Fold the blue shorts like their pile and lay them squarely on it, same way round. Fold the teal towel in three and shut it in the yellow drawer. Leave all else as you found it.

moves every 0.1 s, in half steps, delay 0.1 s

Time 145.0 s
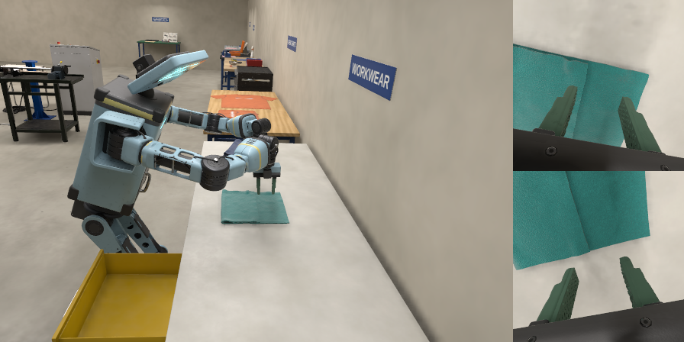C523 R521675591503600500600497508050e473627529 L516675655503600500600497507050e455635702

R500536500e507564499 L500536500e507568495
R501532498e507558499 L502532501501500498500e507564495
R500534500e506558501 L501534498e506566492
R502534501e505560503 L501534498e505568487
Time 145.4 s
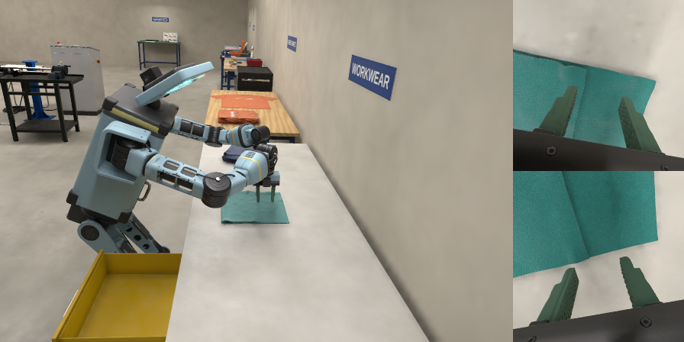C523 R521684591504600500600496508050e475642528 L516683656504600500600496507050e456651701

R500534500e504562505 L500534500e504568484
R500530500499500497500e503558504 L502530501501500498500e504560488
R502522501e504552505 L501520498e506544497
Re503534508 L502506501501500498500
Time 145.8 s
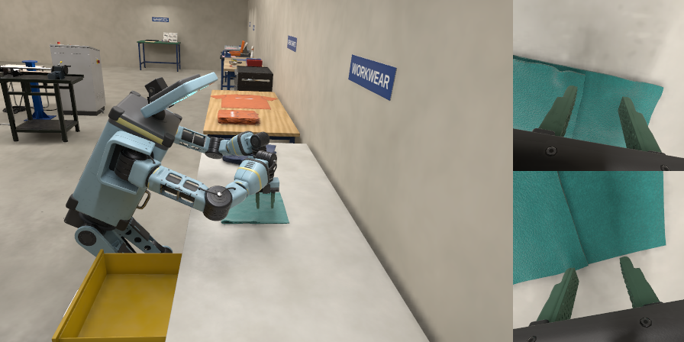C523 R521691591505600500600495508050e476655529 L516691655504600501600496507050e457665699

R500498500
L500498500
R500504500
hold
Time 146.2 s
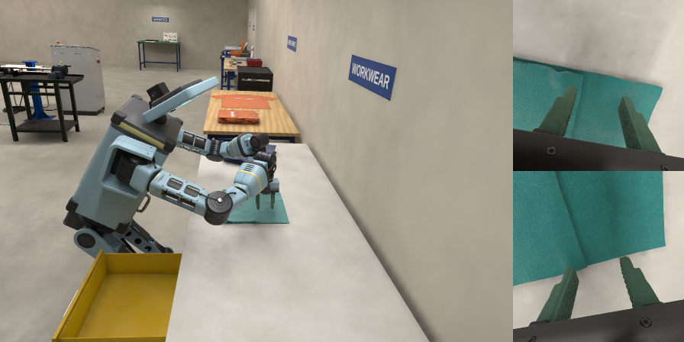C523 R521691591506600500600494508050e476659530 L516691656505600501600494507050e458667699

R499504502500502500505
R492502507503512499500e498498495 L504504493496500500500
R485502515505524498505e500494491 L507506486493500501500e503494499
R482504518505530498500e501490489 L509506482491500500500e504492502
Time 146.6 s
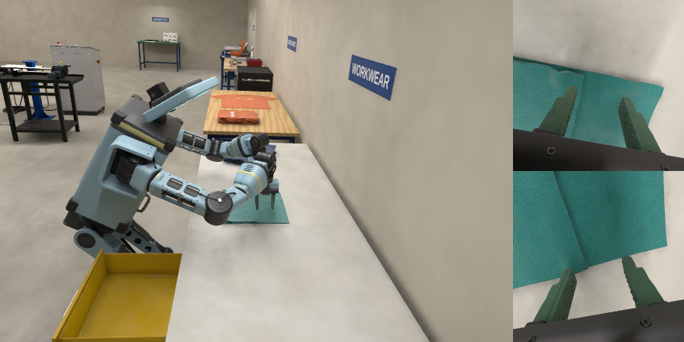C523 R520692591506600501600494504055e476659530 L517691655505600500600495507050e458667698

R482504518505530498505e502490492 L509506482491500500500e504492502
R484502518506530497500e502488492 L509504482490500502500e503492499
R482504518505530498505e502488492 L508504481490500502500e503494499
R480504517505530498500e501498498 L508504480491500500500e503494499
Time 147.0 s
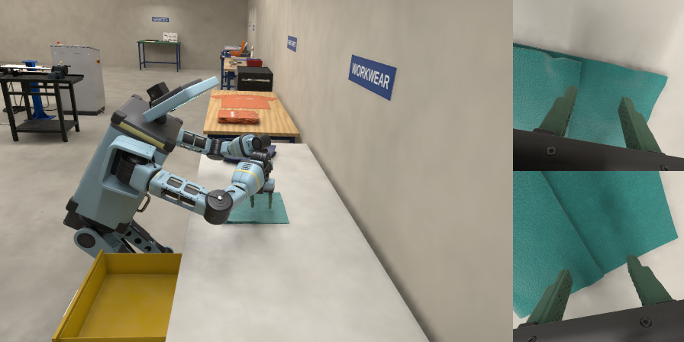C523 R517692595508600503598493481065e476657528 L519692651505600493600496508050e459665698

R482504518505530498505e498508504 L509504482491500500500e503494499
R481504519505530498500 L509504482489500499500e502498496
R481504519505530498505 L509506482489500499500
R482504518505530498500e501502503 L508506480490502502500
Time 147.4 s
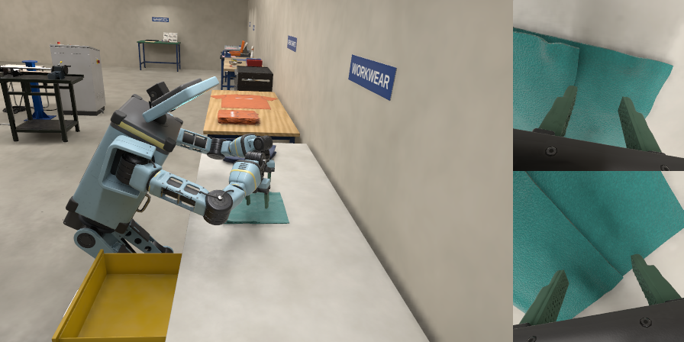C523 R512693600511599505590493456080e476658528 L521693646505599485600496508050e459665698

R483502516504530497505e504492500 L508504480490500502500
R484502517504530497500e503496504 L510502481491500500500
R481504519505530498505e499506506 L509504482491500500500
R482504518505530498500 L509506482491500500500
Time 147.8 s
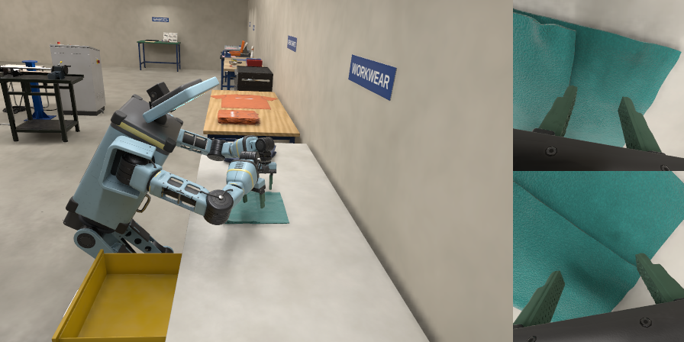C523 R508694603513599506579493439085e476657529 L522694642504598479600498508050e460665696

R482504518505530498505 L509506482491500500500
R482502518505530498500 L509504482491500500500
R482502518505530498505e500504509 L508504481490500502500
R482504518505530498500e502500510 L508504481490500502500
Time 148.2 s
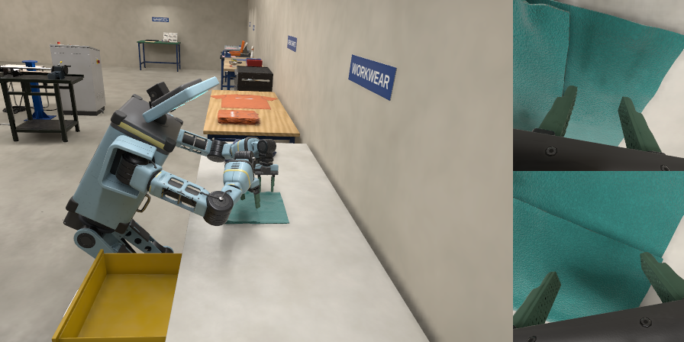C523 R504694607516598507563495422095e476660531 L525695639504596472600498508050e460666693

R482504518506530497505e503496508 L509504482491500500500
R482504518505530498500e503498511 L509504482491500500500
R482502518505530498505e504496514 L509504482489500499500
R482502518505530498500e502498513 L509504482489500499500
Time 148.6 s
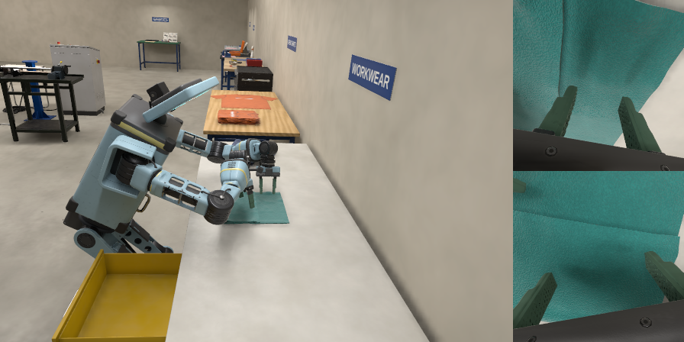C523 R500695611519598507540498409110e477660534 L527696634503593464600500508050e461667690

R482504518504530497500e504494514 L510504481491500500500
R484518521504528497500e504494518 L510514472488500501500
R487532525502524496500e501504523 L511528465484500501500
R489540526500522496500 L515536463481500497500
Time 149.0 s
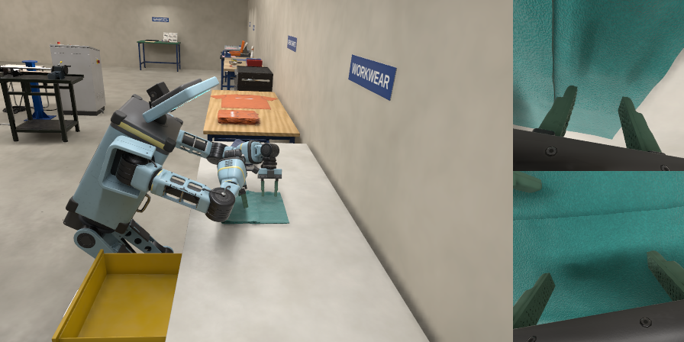C523 R496697615522597505522500402110e477659537 L528697630503591458600500508050e461668688

R486542527500522496500 L514536465481500497500
R491526518502514496500 L509522478
L503508490496500500500
hold
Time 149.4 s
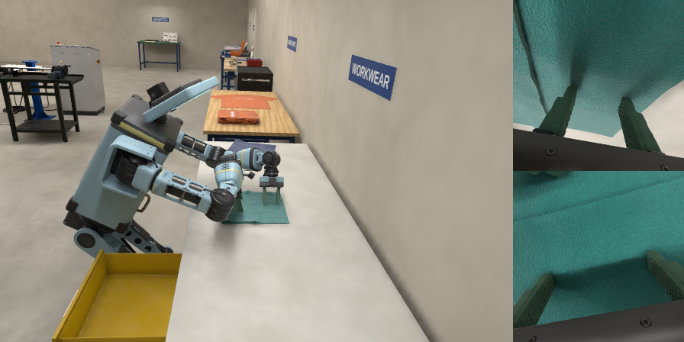C523 R494704620526597502507500400110e476663542 L531704623504585447600500508050e460671683

hold
hold
L499502502
L500506500
L500508500
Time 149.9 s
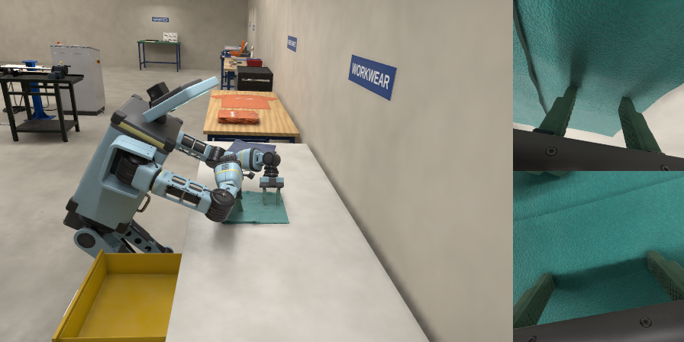C523 R494704620526597502507501400110e476663542 L531704623504585447600500508050e460671683

L500508500
L500510500
hold
L500508500
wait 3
R500502500
hold
R501504498
R503504499
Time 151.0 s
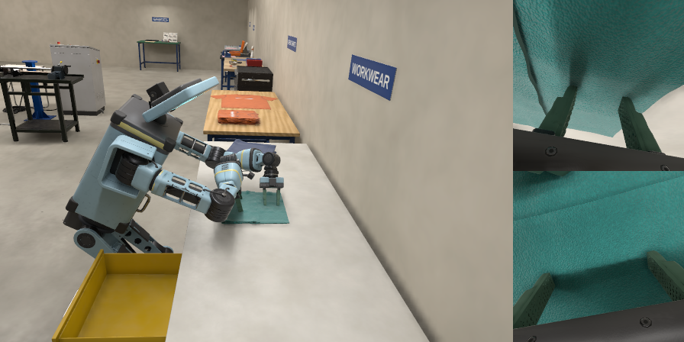C523 R494704620526597502507501400110e476663542 L531704623504584447600500508050e460671683

hold
R500502500
R500502500
hold
R502502501
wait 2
R498504499
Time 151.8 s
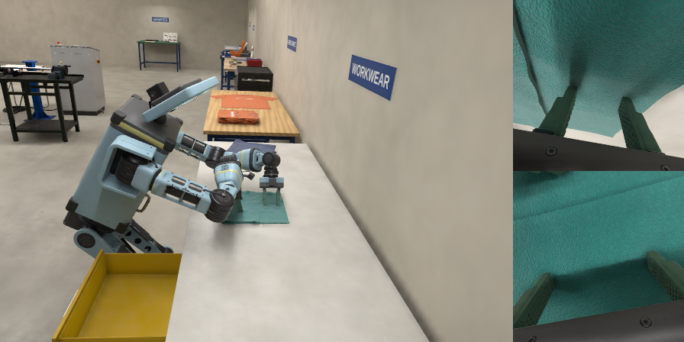C523 R494705620526597502507501400110e476663542 L531704623504584447600500508050e460671683

R494502499
R489502499
R487502500
R489502499
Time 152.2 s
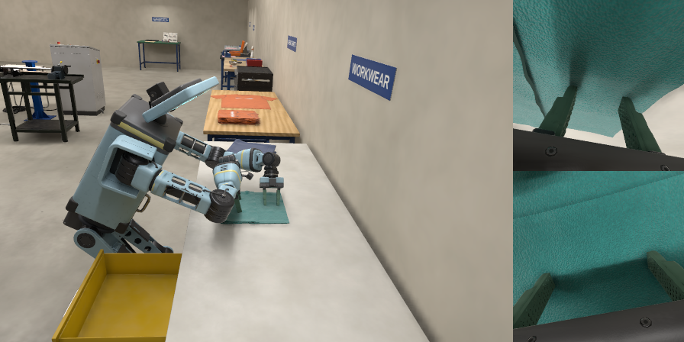C523 R492705620526597502507501400110e476664542 L531704623504584447600500508050e460671683

R489502499
R487502500
R487502500
R489504499
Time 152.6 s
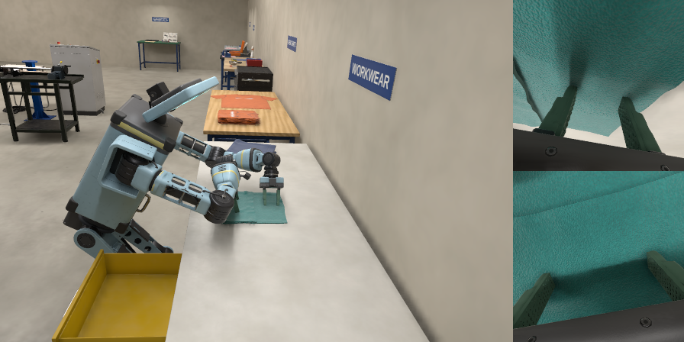C523 R489705620526596503507501400110e476664542 L531704623504584447600500508050e460671683

R488502498
R487502500
R487502500
R488502498
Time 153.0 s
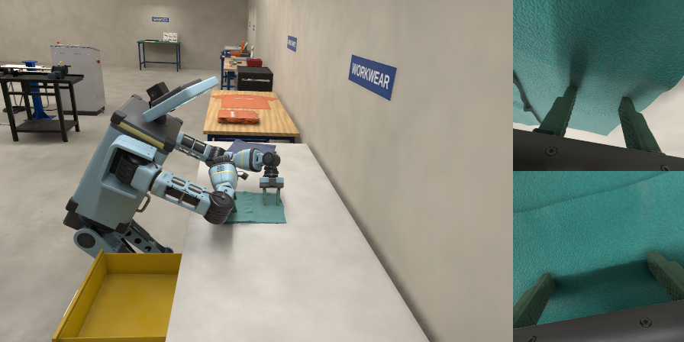C523 R487705619526596503507501400110e475665542 L531704623504584447600500508050e460671683

R488502498
R488502501
R488502501
R489502499
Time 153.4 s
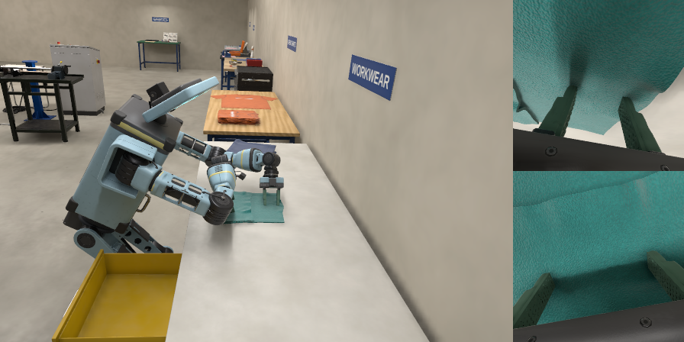C523 R484705619526596503507501400110e475666542 L531704623504584447600500507050e460671683

hold
hold
hold
R500478500497500501500e514466503 L499482506502500501500
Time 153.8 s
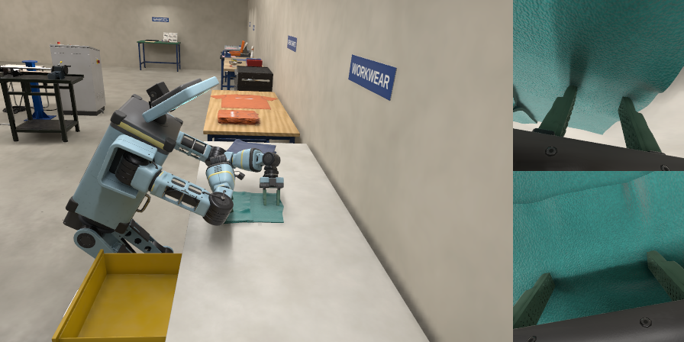C523 R483705619526596503507501400110e475666542 L531704623504584447600500507050e460671683

R501454498497498501494e526434502 L499462511504500500500
R509454491496486503500e523428487 L499460515507500499500
R516470482495474504500e515440472 L493474517509500500500
R523478478497470505500e508456468 L493480517511500501500
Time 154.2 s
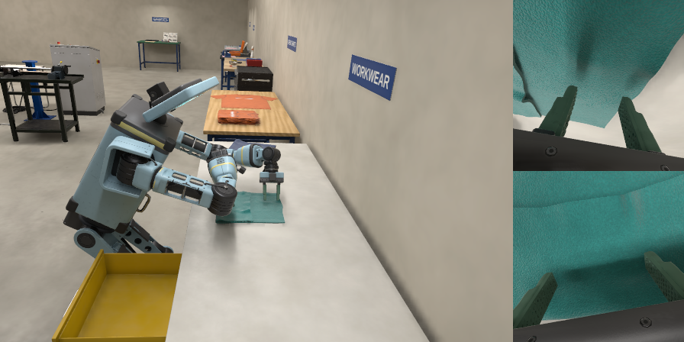C523 R484698618525597502515498401104e479656541 L531698625504586450600500507050e461669685

R523480478497468505494 L491484518511500501500
R522478480495468504500 L492482519511500501500
R522480480495470504497 L492482520512500502500
R523478478495470504500 L492480519512500502500
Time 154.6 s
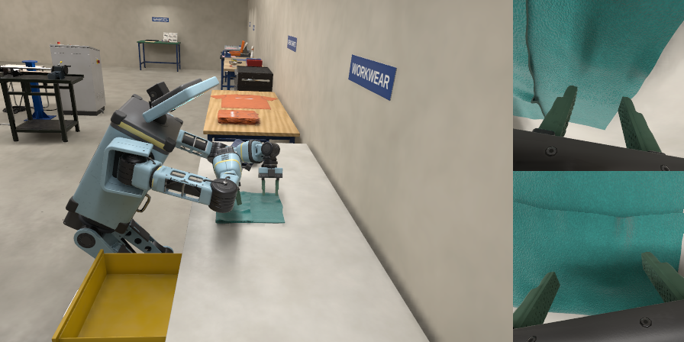C523 R489693613521598504538496408095e480648534 L529694629503590457600500508050e461667687

R521480477495468504496 L491482518511500501500
R523480478495468504500 L491482518511500501500
R522480480495468504496 L492482519511500501497
R520478479495470504500 L492482519511500501500
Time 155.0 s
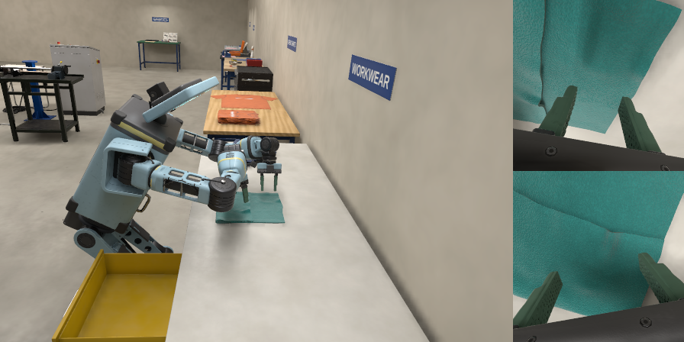C523 R494689608516599506559495419087e479645529 L527690633503594465600500508050e462664689

R520480479495470504496 L491482518512500502500
R523480478496468503500 L491482518512500502500
R521480477496468503496e498478483 L491482518511500501500
R521478477495468504500 L492482519511500501500e503482511
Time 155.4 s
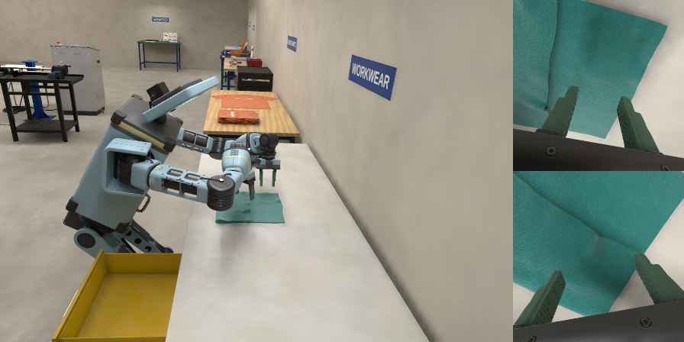C523 R499684603512599506576495436079e479641525 L525686637502596474600500508047e463661690

R521478477495468504496 L492480519511500501500e506476514
R521480477495470504500 L492480519511500501500e506474514
R523480478495470504497 L491482518511502501500e504476514
R523478478495468504500 L491480518511500501500e502476513
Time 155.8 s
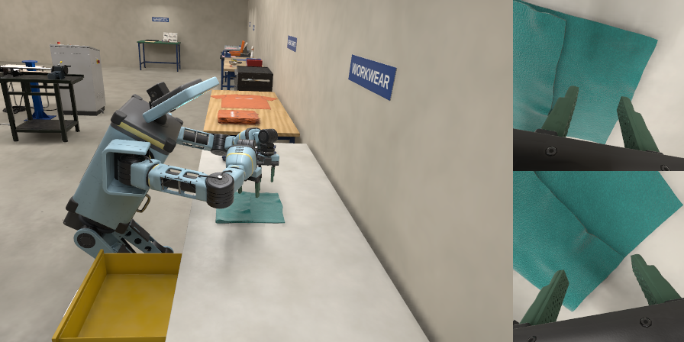C523 R503679598508600505589495456072e478637522 L523682641501598481600500508047e464657693

R521480477495468504496 L492482519512500502500e504474509
R521480477496468503500 L492482519512500502500e503474511
R521480477495468504496 L491482518511500501500e502476513
R521478477494470503500 L491480518511500501500e501476512
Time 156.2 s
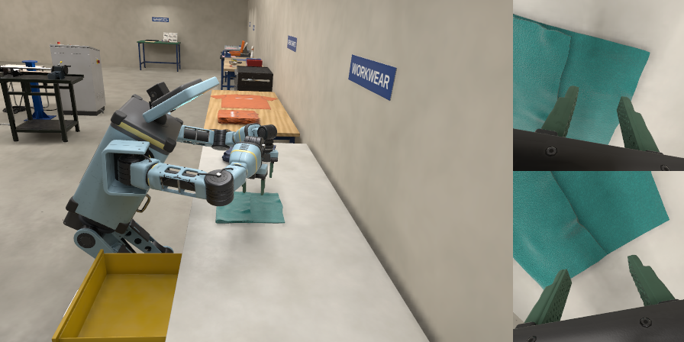C523 R508675593503600503598497479064e478634521 L521678645500600490600500508047e465651696

R521478477496470503496 L492480519511500501500e502474510
R521480477495468504500 L492482519511500501500e502474510
R520482479495470504500 L492482519511500501500e499478511
R511488488497482501500 L494488511e502482505
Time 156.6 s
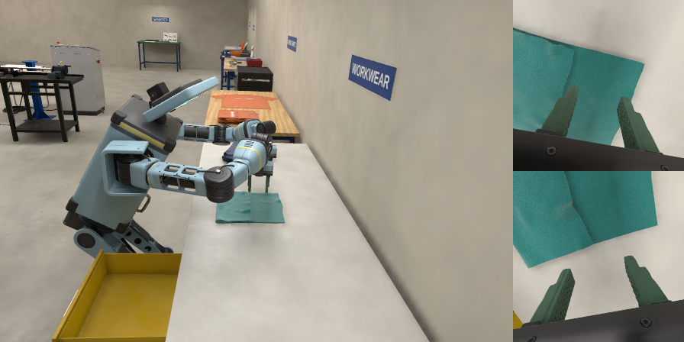C523 R513670588500600500600500502060e478631521 L520674649500600499600500508047e465646698

R505496496 Le501492503
L500500500
R500500500500500500500
R504504502500500500494 L503504499500500500496
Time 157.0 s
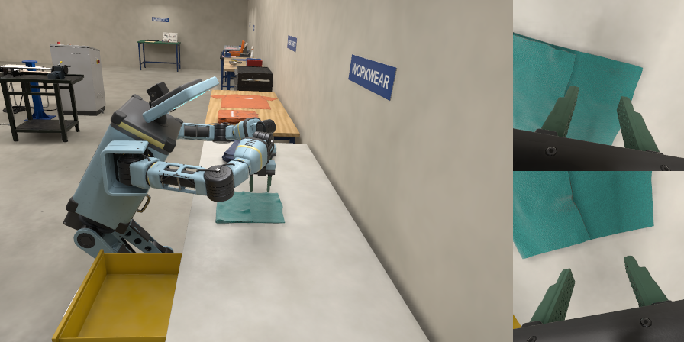C523 R514669587500600500600500507060e478630521 L519673650500600500600500508047e465643699

R522528505 L515524501e501496498
R543552509500500500490 L529546504e502492496
R553564510 L538554509e503498490
R553564510500500500494 L537556506501500498497e504510484
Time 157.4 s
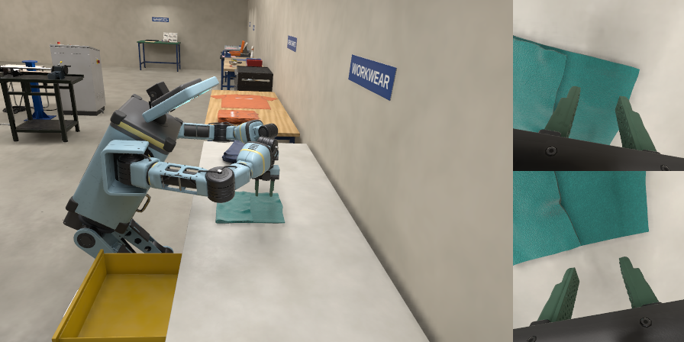C523 R520677589500600500600500508049e479633523 L523679651499600500600501508043e465643698

R552562509 L536556505
R552562509501500498495 L536556505
R553562512 L537554506
R549564510 L533554506
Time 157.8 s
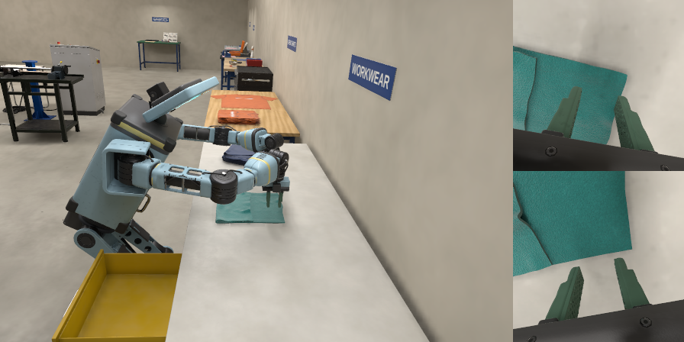C523 R532691591500600500600500508038e481638532 L532691652500600501600500508040e466645694

R530554507500500500500 L520546504
R512544504 L506538501498500499497
R502538501 L500534500
R500536500 L500532500
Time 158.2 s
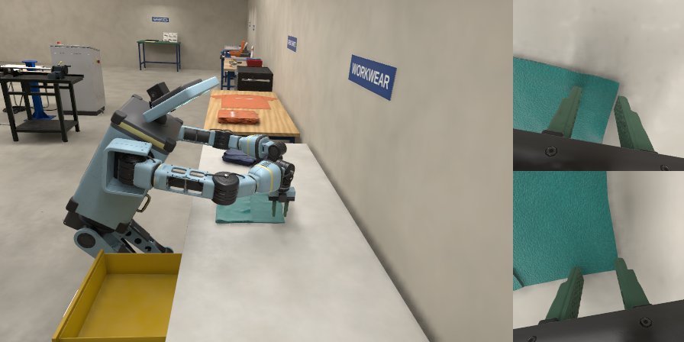C523 R537702592499600500600501508038e481644539 L535701653500600500600500508037e467649689

R501522498 L500520500
hold
R500500500 L500500500
hold
hold
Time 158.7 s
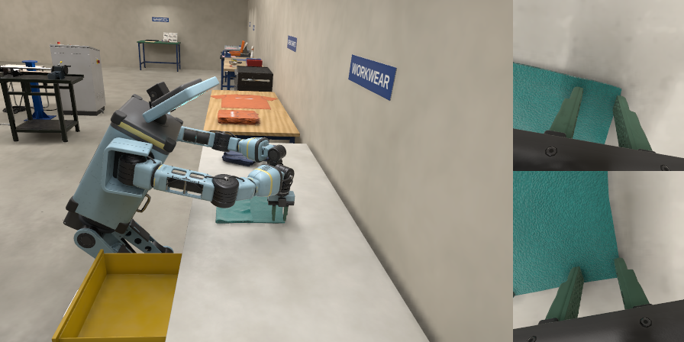C523 R537706592500600500600500508038e481646539 L535704653500600500600500508037e467651689

hold
R500502500 L500502500
R500504500 L500504500
R500508500 L500508500
R500508500 L500508500
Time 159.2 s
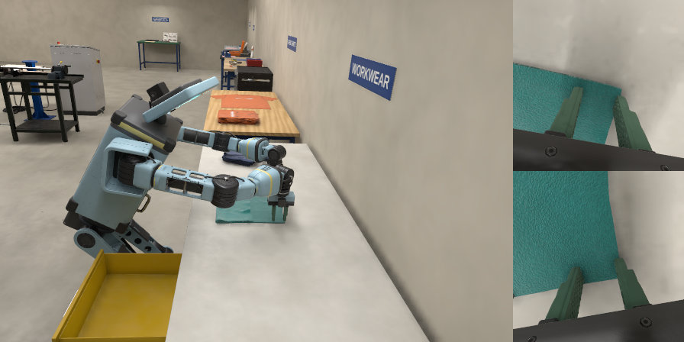C523 R537706592500600500600500508038e481647539 L535705653500600500600500508037e467651688

R500508500 L500508500
R500508500 L500508500
R500510500 L500508500
hold
R498508499500500500493 L498510499500500500494
